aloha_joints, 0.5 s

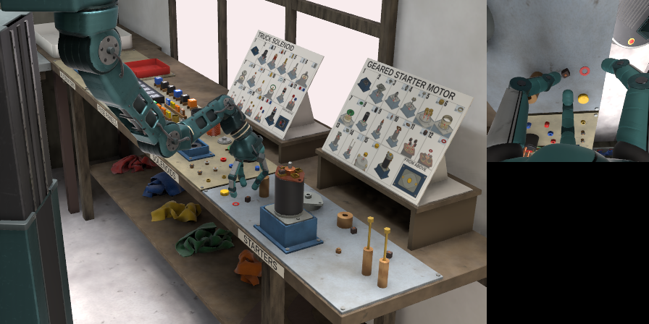R joints -59 31 66 -35 -78 -117, 390 401 57, 0 0 -100, -100 3 0, 54, tips 0 -21 153, 55 32 152, -18 11 153. Torso joints 788. Base. Camera 493 -1474 951, -5 91 -40, 100 6 0
[-1.037, 0.539, 1.158, -0.618, -1.359, -2.043, 0.36, 0.000, -0.021, 0.153, 0.055, 0.032, 0.152, -0.018, 0.011, 0.153, 0.788, 0.000, 0.000, 0.000]

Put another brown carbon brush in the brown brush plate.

[-1.033, 0.546, 1.059, -0.637, -1.298, -1.963, 0.36, 0.000, -0.021, 0.152, 0.055, 0.032, 0.152, -0.018, 0.011, 0.152, 0.788, 0.000, 0.000, 0.000]
